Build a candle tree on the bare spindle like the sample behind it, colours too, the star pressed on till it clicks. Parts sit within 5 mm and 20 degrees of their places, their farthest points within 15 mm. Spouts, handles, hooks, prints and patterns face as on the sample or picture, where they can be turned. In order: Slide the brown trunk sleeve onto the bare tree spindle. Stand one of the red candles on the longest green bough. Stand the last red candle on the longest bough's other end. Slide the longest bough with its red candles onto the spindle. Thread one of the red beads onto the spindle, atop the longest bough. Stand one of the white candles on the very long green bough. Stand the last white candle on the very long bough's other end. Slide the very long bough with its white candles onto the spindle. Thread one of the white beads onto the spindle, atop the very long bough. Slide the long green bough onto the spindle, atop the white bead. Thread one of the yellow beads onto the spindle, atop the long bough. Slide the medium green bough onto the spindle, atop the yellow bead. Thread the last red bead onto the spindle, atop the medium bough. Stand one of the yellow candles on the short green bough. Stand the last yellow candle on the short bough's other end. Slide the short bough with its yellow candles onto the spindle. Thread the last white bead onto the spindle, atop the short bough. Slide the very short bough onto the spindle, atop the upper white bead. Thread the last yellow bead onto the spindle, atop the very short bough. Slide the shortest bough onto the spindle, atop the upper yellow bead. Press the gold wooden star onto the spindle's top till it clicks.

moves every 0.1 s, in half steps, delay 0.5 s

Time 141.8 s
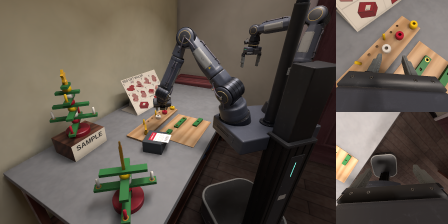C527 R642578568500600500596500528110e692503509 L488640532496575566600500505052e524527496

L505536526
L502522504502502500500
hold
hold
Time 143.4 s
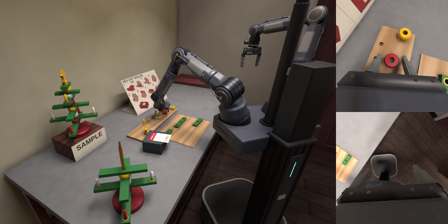C527 R642578568500600500596500528110e692503509 L492662561519573566596500473052e518551512

L502498498500500500460
L502498498500500502460
L502498498500500502490
L502498500500500500490
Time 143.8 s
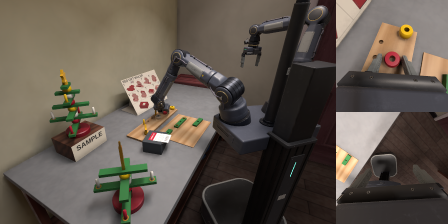C527 R642578568500600500596500528110e692503509 L492663561519573566596500473052e518552512

L502498500500500500490
hold
hold
hold
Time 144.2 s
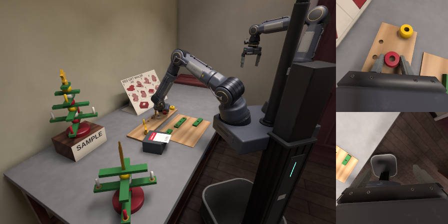C527 R642578568500600500596500528110e692503509 L492663561518573566596500473041e518552512

L500498498
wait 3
L504478498
L504454494500502500500
L507434474500510500500e516452485
L510430448500520500500e513450478
L514434426500530500500
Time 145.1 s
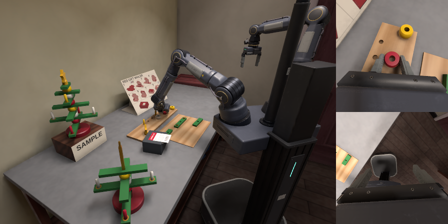C527 R642578568500600500596500528110e692503509 L492663561518573566596500473041e518552512

L515442407500538498500
L515450399500540498500
L515452397500540500500
L515452401500540500500
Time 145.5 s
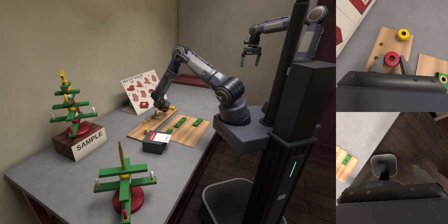C527 R642578568500600500596500528110e692503509 L493654557521573565595500469041e521543509

L515452399500542498500e497480472
L513452400500542498500
L511452400500542500500
L507452396500542500500
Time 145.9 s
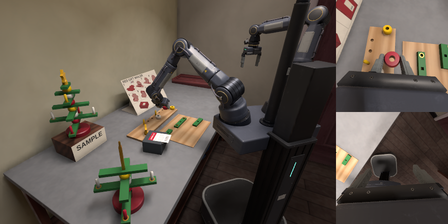C527 R642578568500600500596500528110e692503509 L495642539537573557584500446041e519535500

L505454396498540500500
L501458398500540500500
L499458398500540500500
L493458394500542500500e493496480
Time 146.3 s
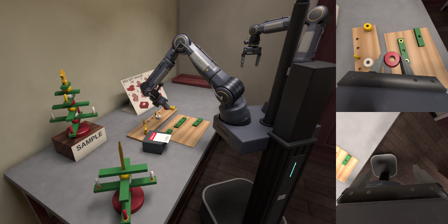C527 R642578568500600500596500528110e692503509 L497632518552573544565500424041e519530494

L491460396498540498500
L487462394498540498500
L485464396500540500500
L483466397500542500500
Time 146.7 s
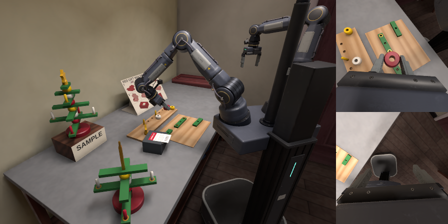C527 R642578568500600500596500528110e692503509 L497623497562573528540501408041e518527487

L479466395500542500500
L475468399500540500500
L471468395500540500500
L469470395500540500500
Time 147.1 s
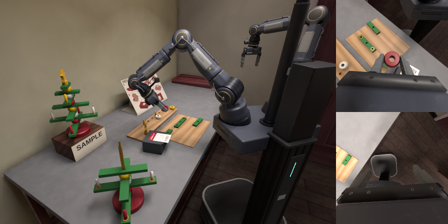C527 R642578568500600500596500528110e692503509 L494615475568573509513500401041e517526483

L469470395498540502500
L467472397498540502500e491506484
L465470395500540500500e489508484
L465472399500540500500
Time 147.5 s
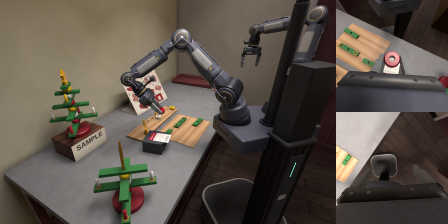C527 R642578568500600500596500528110e692503509 L489608454568573489483501401041e514527478

L465472399500540500500
L465472399500540502500
L465470399500540502500
L465470399498540502500
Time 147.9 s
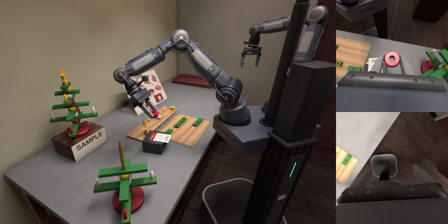C527 R642578568500600500596500528110e692503509 L481602432561573470456500410041e512528473

L463470397498540500500
L463472399500540500500
L465474407500538502500
L474478427500530502500
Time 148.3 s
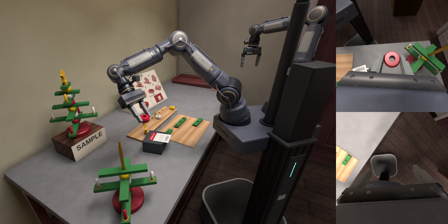C527 R642578568500600500596500528110e692503509 L473597411550573454432501426041e511528468

L482484453500520502500
L491492478
hold
hold
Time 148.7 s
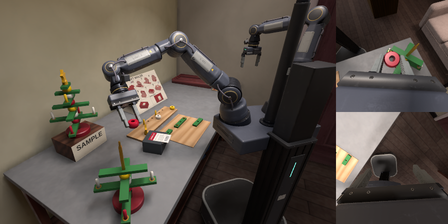C527 R642578568500600500596500528110e692503509 L465591391536573442415501448041e510528461

L504498500500500500500
L504498496
L499500480
L495504464
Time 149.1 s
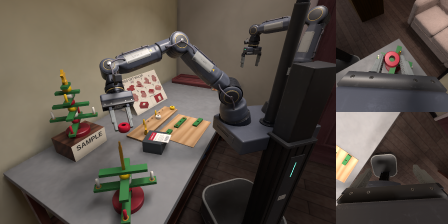C527 R642578568500600500596500528110e692503509 L461588382528573438409500459041e510528458

L492508450
L492512450
L497520468
L502526486
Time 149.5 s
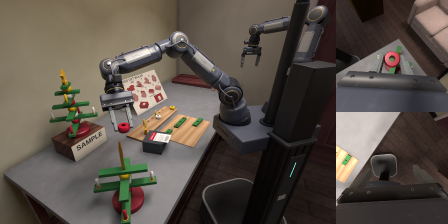C527 R642578568500600500596500528110e692503509 L461588381528573438409500459041e509529457

L504532496
L502536500
L502546500
L502560500
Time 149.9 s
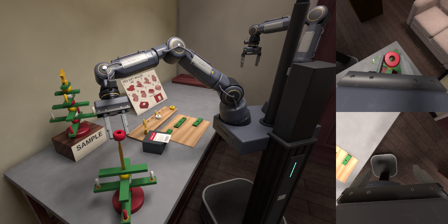C527 R642578568500600500596500528110e692503509 L459591372528573438409500459041e505534452

L502578498
L502592500
L502584500
L502562500
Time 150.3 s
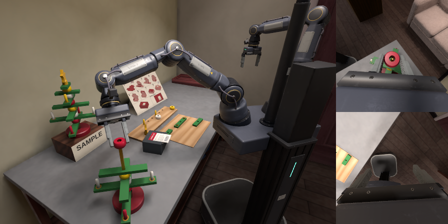C527 R642578568500600500596500528110e692503509 L459600371528573438409500459041e504537452

L504542498
L504526500500500500512
L502512500
hold
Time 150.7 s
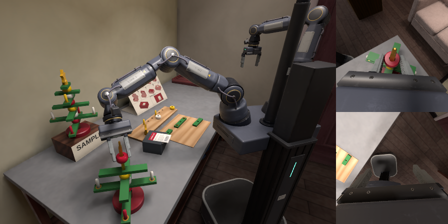C527 R642578568500600500596500528110e692503509 L459617371529573438409500459041e499545452

hold
hold
hold
hold
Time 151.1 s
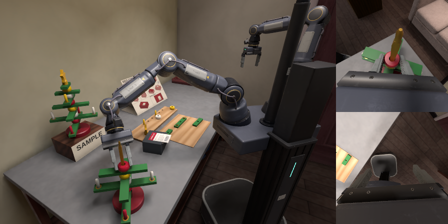C527 R642578568500600500596500528110e692503509 L459623371529573438409500459041e498548452

hold
L496482510
L491468522e507486516
L487458536500502502500e507480524
L488460548502504502471e511474530
L490474568504510502500
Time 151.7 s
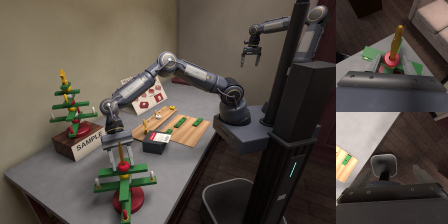C527 R642578568500600500596500528110e692503509 L459624372529573438409500459053e498548452

L495494584504514502500
L497510600504520502500
L499520606506522502500
L500524610508524502500
